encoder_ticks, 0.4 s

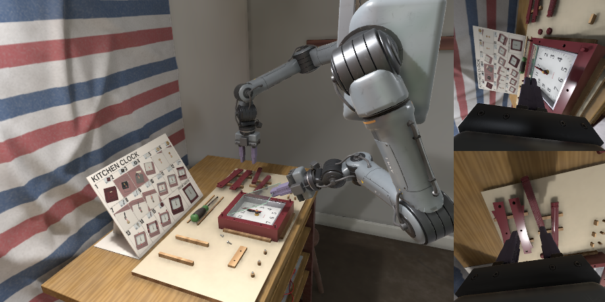R joints 73 41 -99 82 -69 -10 41, 503 -273 116, 0 0 -100, -100 2 0, 42. L joints -28 5 -59 110 60 -10 77, 298 1 140, 88 -2 -47, -47 0 -88, 1. Torso joints 730. Base. Camera -9 960 697, 41 -83 -37, -90 -42 -6
2881,2513,926,2983,1266,1939,2520,42,1727,2100,1371,3301,2729,1936,2924,1,730,0,0,2048

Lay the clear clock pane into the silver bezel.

2881,2513,926,2983,1266,1940,2520,42,1727,2100,1372,3296,2728,1939,2928,13,730,0,0,2048
